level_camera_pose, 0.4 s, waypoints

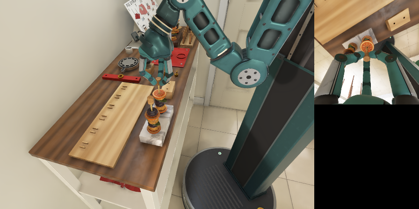R -17 329 465, 0 100 0, 96 0 26, 12, tips 0 -15 152, 13 8 152, -11 6 152. Base. Camera 1356, -5 69 73, 100 7 0
R496582366500600500596500526012t500500500i500500500m500500500 B500500500

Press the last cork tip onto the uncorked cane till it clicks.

R496583366500600500596500526000t500510495i486491491m514492492
